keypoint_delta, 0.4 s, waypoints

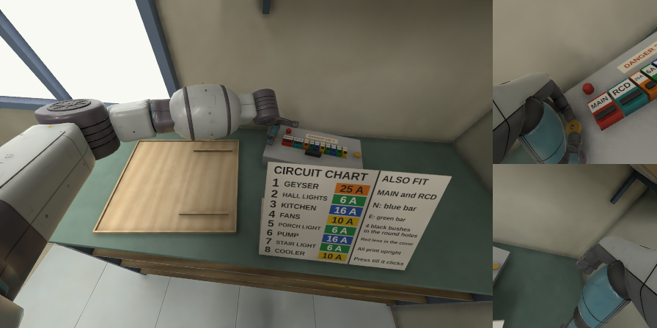R 564 213 244, 0 100 0, 54 0 84, 119, tips 21 -14 152, 30 130 154, 6 130 155. L 108 555 575, 0 100 0, -31 0 -95, 8, tips 24 -38 134, 26 -79 136, 9 -54 93. Base. Head 3 52. Camera 623, 0 79 62, 100 0 0

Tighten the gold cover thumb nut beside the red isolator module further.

R500500500501501501501501501t500500500i500500500 L501501499502500508497500492t502483489i504522486m500501495 B500500500
